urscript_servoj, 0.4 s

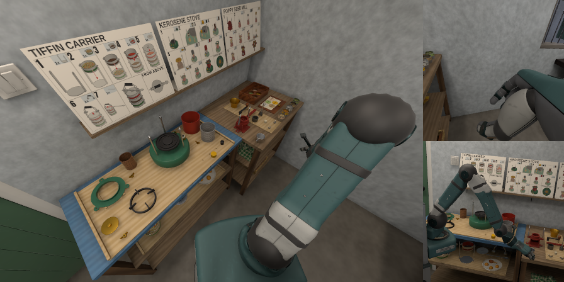R joints 51 26 126 -24 47, 437 -413 147, 58 -2 -82, 5 -100 6, 23, tips 15 20 124, 15 73 125, 7 43 74. Torso joints 624. Base. Camera 21 161 773, 65 -10 -75, -15 -99 0
servoj([0.8960, 0.4466, 2.2043, -0.4185, 0.8153])
rq_move(194)
set_thumb([0.015, 0.020, 0.124])
set_index([0.015, 0.073, 0.125])
set_middle([0.007, 0.043, 0.074])
set_torso([0.624])
set_base([0.000, 0.000, 0.0000])

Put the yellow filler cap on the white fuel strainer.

servoj([0.8939, 0.4481, 2.2013, -0.4164, 0.8161])
rq_move(193)
set_index([0.015, 0.074, 0.125])
set_middle([0.007, 0.044, 0.073])
set_base([0.008, 0.000, -0.0004])
